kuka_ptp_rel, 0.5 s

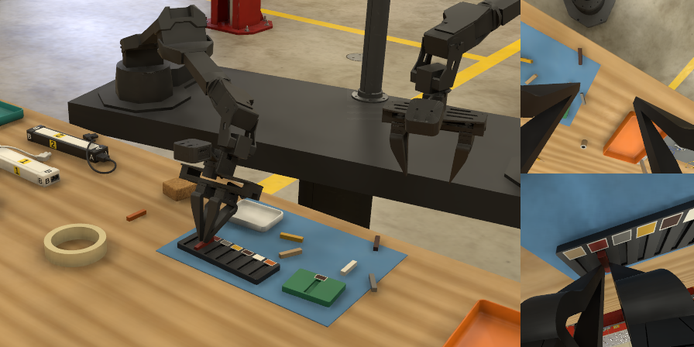R joints 49 63 35 -29 64 72, 559 -34 28, 54 -4 -84, 23 97 10, 7. L joints 27 12 93 -2 75 30, 426 287 156, 1 2 -100, -5 100 2, 66. Camera 1523 501 657, -82 -37 -43, -43 90 3

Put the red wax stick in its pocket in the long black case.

R: PTP_REL {A1 -0.03, A2 0.20, A3 -0.18, A4 -0.62, A5 0.00, A6 1.08}
R: GRIP(1.9)
